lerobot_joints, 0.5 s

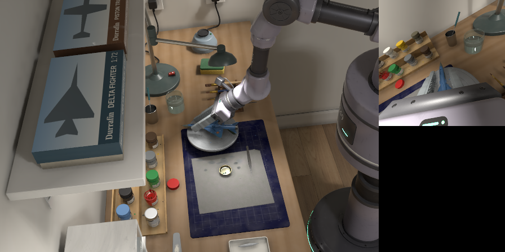R joints 18 70 104 154 52 0, 616 -151 68, 77 -9 -64, -25 -96 -16, 38. Torso joints 211. Camera 599 1005 1277, 3 -69 -72, -99 7 -10
{"j1.pos": 18.2, "j2.pos": 70.2, "j3.pos": 103.5, "j4.pos": 153.8, "j5.pos": 51.7, "j6.pos": -0.2, "grip.pos": 34, "t1.pos": 211.3}

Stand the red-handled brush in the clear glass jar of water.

{"j1.pos": 24.9, "j2.pos": 67.1, "j3.pos": 112.7, "j4.pos": 141.4, "j5.pos": 66.2, "j6.pos": -1.5, "grip.pos": 34, "t1.pos": 211.3}
